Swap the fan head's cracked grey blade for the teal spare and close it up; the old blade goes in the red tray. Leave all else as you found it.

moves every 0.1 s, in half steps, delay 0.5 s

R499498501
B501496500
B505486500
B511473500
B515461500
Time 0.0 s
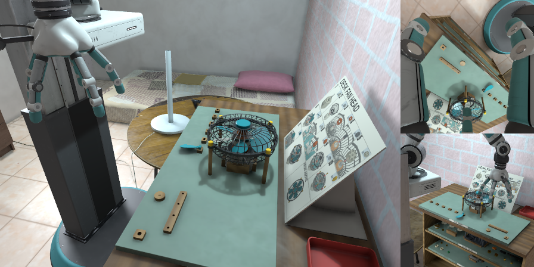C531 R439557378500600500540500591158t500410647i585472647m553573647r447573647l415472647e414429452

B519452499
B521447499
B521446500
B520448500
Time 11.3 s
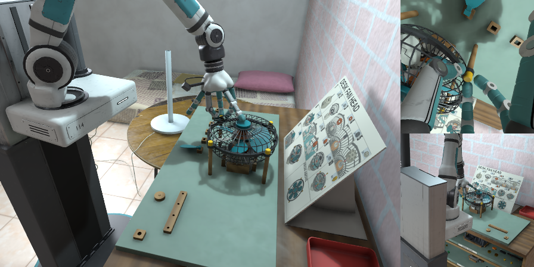C531 R518607455516597484566501575017t500485647i612463630m510514647r490514647l388463630e436476444

Rt500519486i492503507m489486488r511485488l508503507
Rt500526480m486481483r515480483
Rt500527478i494502505m484479481r516479481l506502505
Rt500529476i494502505m483478479r517477478
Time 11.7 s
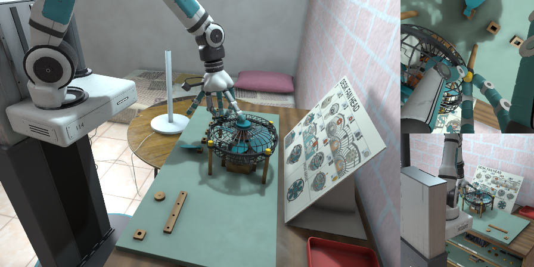C531 R518608455516597485566501575010t500488646i612463630m508511646r492511646l388463630e436477444

Rt500529475m483477478r517476477
Rr517475477
Rt500529474m482476477r517475476
R497496500t500530473m482476476r518474475
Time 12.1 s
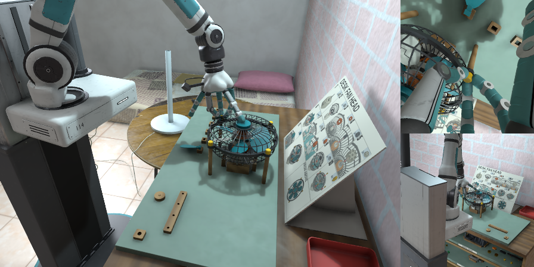C531 R518608455516597484566501575008t500490644i604466637m508510645r493511646l390464631e436477444

hold
Rt500531473m481475475r518473474
hold
Rt500531472m481475474r519473473
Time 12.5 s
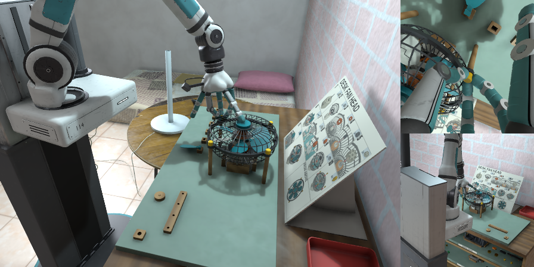C531 R518608455517597484566501575008t500490644i600468640m508510645r493511645l390464631e436477444

Ri509497492l499500499
hold
Ri509497492
Ri507498493m481475475
Rl501500501
Rl503500502
Rl505501505
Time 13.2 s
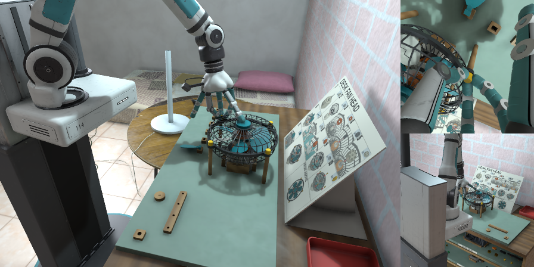C531 R518608455516597484566501575008t500490644i603467638m508510645r493511645l389464631e436477444

hold
hold
Rl500501500
hold
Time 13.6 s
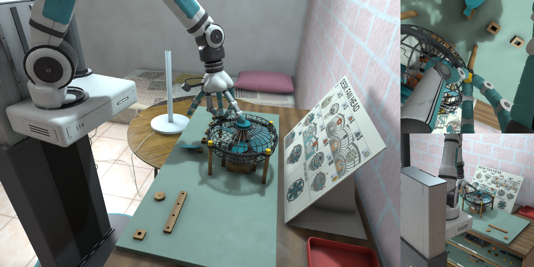C531 R518608455516597484566501575008t500490644i611464630m508510645r493511645l388464630e436477444

hold
R497492500500512500500
R497490500500526500500l502500502
R500488500500532500500
R500488500500528500500l501500501
R497490500501502499500
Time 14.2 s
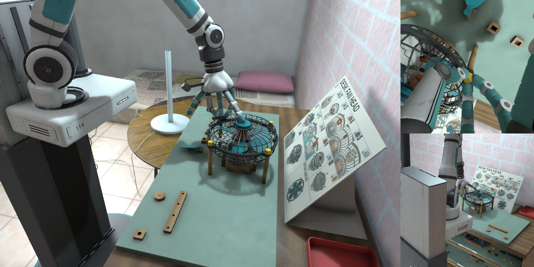C531 R518608455516597484566501575008t500490644i611464630m508510645r493511645l388464630e436477444

R496490498501476499500
R496490498500466500500
R494492500500464500500
R496492498500464500500
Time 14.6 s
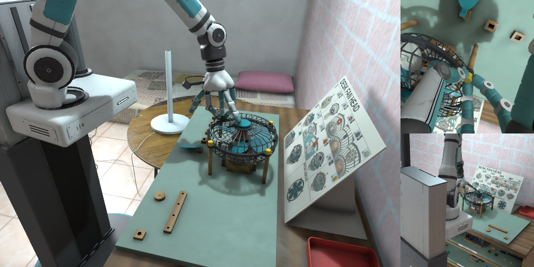C531 R518607455513597481579502562008t500490644i611464630m508510645r493511645l389464631e438477445

R497492500500464500500
R496492501500470500500
R497492500501482499500
R497492500501506499500
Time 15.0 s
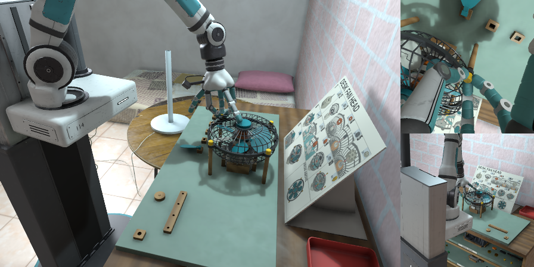C531 R518607455516597484568501574008t500490644i611464630m507510645r493511645l390465632e435476444

R496492501500526500500
R497492503500534500500
R499494501500536500500
R497494500500538500500
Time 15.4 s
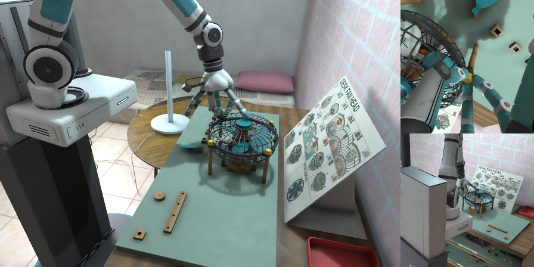C531 R518606455519597488548501588008t500490644i611464630m507510645r493511645l391465633e434475443

R497494500500536500500
R497492500500528500500
R497494500500518500500
R497494500500498500500
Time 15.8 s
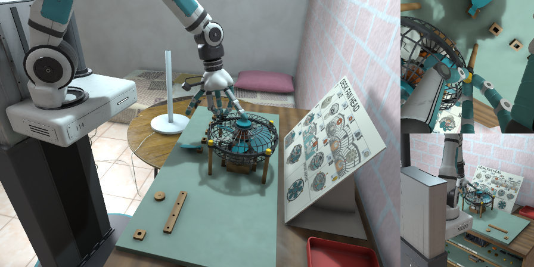C531 R518606455517597485563501577008t500490644i611464630m508510645r493511645l391465633e435476444

R497492500500478500500
R496492498501470499500
R496494498501470499500
R497494500500482500500
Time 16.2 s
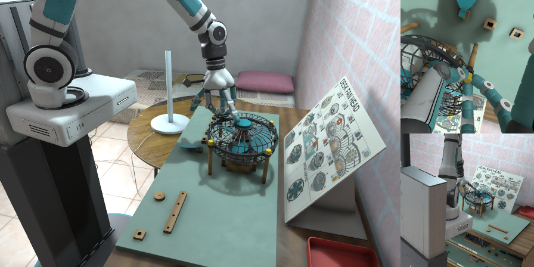C531 R518606455512597481580501560008t500490644i611464630m508510645r493511645l391465633e437477445

R497494500500494500500
hold
hold
hold
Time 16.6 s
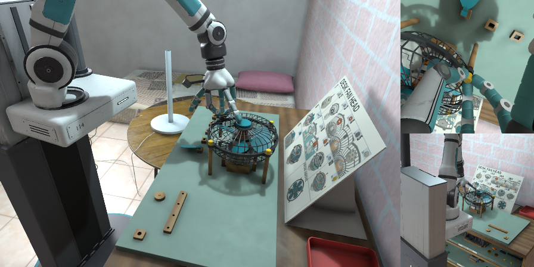C531 R518606455515597484570501572008t500490644i611464630m507510645r493511645l391465633e435476444

hold
hold
R496500498
hold
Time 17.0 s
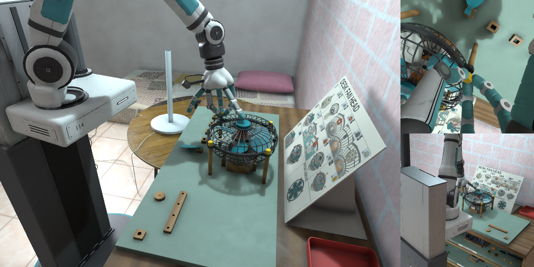C531 R518606455516597485566501575008t500490644i611464630m508510645r493511645l391465633e435476444

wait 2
R499470499
R497440497
R493414490500504500500
R488408478501512501500
R476446446504528502500
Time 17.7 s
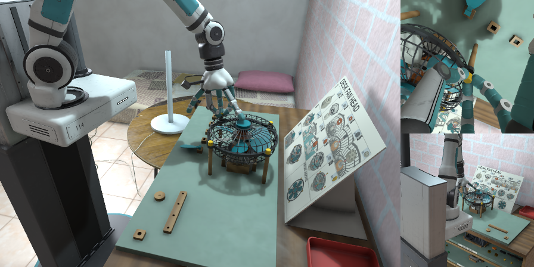C531 R518606455516597485566501575008t500490644i611464630m508510645r493511645l391465633e435476444

R465496413507546502500
R461528400507552502500
R460540402506552503500
R458542403503554503500
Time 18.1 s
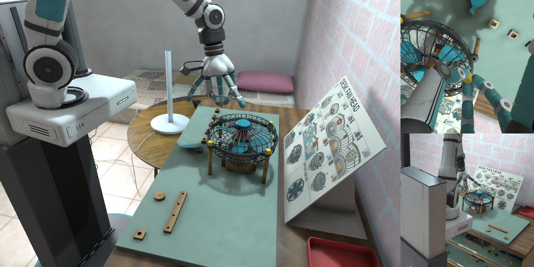C531 R517589453515598485569501573008t500490644i611464630m508510645r493511645l391465633e425472440

R460542402503554503500
R460544402501552501500
R458544403500552503500
R460542402500552503500
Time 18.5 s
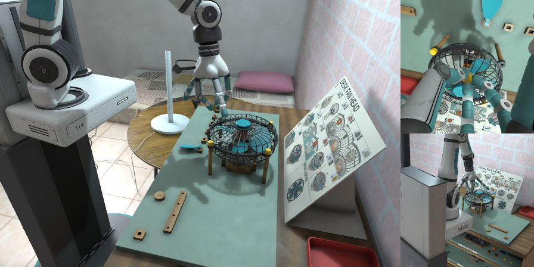C531 R509593433508599486590499543008t500490644i611464630m508510645r493511645l391465633e422471435

R460542402498552504500
R458542403497552503500
R460542404494552503500
R460542402494552503500
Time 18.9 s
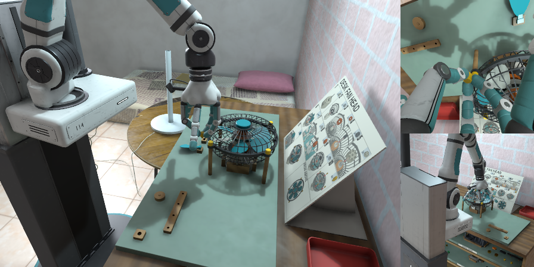C531 R500603411500599486600500503008t500490644i611464630m508510645r493511645l391465633e425472430

R460542402494552503500
R461540403493552504500
R464540409491548502500
R472538433493534501500
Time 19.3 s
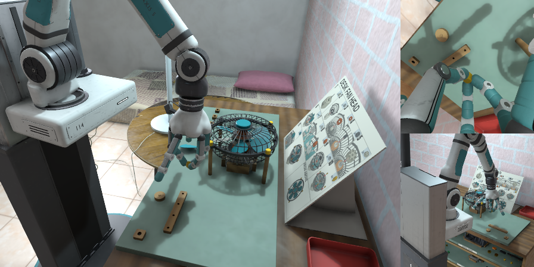C531 R491613389492599486593503463008t500490644i611464630m508510645r493511645l391465633e432475422

R482532462496520501500
R494518484496508501500
hold
hold
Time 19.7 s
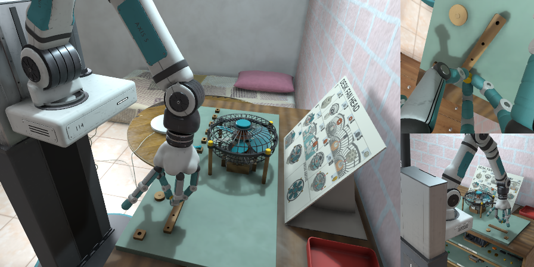C531 R482623368484598487571502430008t500490644i611464630m508510645r493511645l391465633e439481410

R499498501500500500500
hold
hold
R504510502499500496500
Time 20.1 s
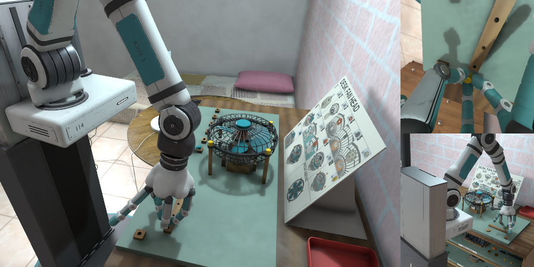C531 R480627363482597486564501423008t500490644i611464630m508510645r493511645l391465633e442484405

R508520503497500494500
R504518502
R500508500
R497504500
R497504500
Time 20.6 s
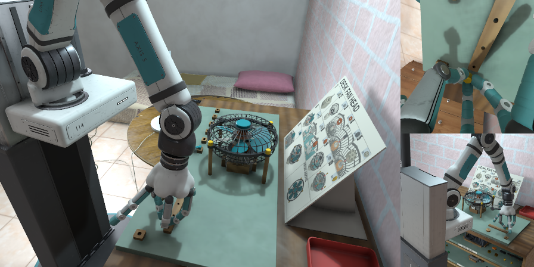C531 R481627363483597486564501423008t500490644i611464630m508510645r493511645l391465633e442484405

R499506501
R497506500
R499504499
Rl498499498
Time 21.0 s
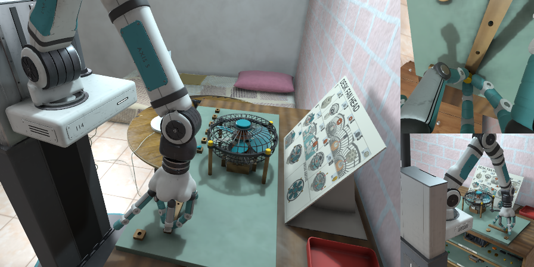C531 R482631363484598485564499423008t500490644i611464630m508510645r493511645l391465633e444486404

hold
hold
Rt500517487i501500500m489486489r511485488l499500499
Rt500501500i500499500m500499500r500499500l500501500
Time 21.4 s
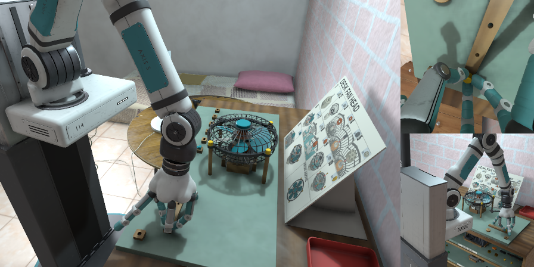C531 R482632363484598485564499423008t500490644i611464630m508510645r493511645l391465633e445486404

Rt500499500i499500500m500501500r500501500l500501500
Rm501501500r500501500l499500499
R497502500t500501498m501502500l498499498
Rr500501500
Rt500497499m504506502r497505500
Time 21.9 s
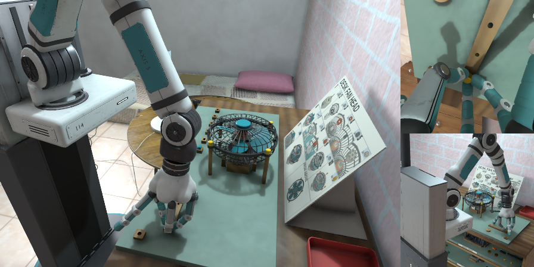C531 R482632363484598485564499423008t500489644i612464629m507510645r493511645l391465633e445486404

Rt500493500i502500499m506508502r495506500l495498496
Rt500491501i501500501m507510503l496498497
Rt500494502i503499498m508511504r498503501l496498496
Rt500498502i502499499m502503502r499501501l497499497
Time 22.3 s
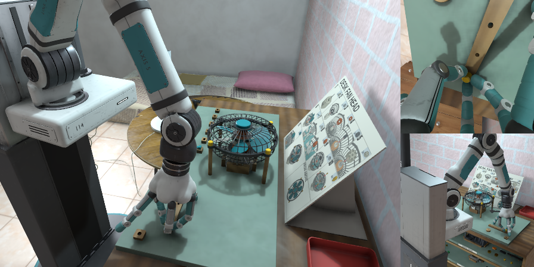C531 R482632363484598485564499423011t500486645i608465631m508510644r492512646l394466635e445486404

Ri502499498m499499500l496499496
Rl496499496
Rm499498500
hold
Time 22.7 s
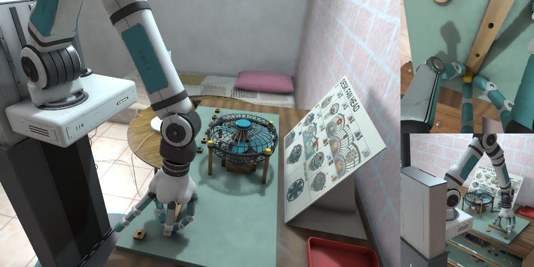C531 R482632363484598485564499423027t500479645i611464631m513518646r487517646l391465632e445486404

hold
hold
R500498500
hold
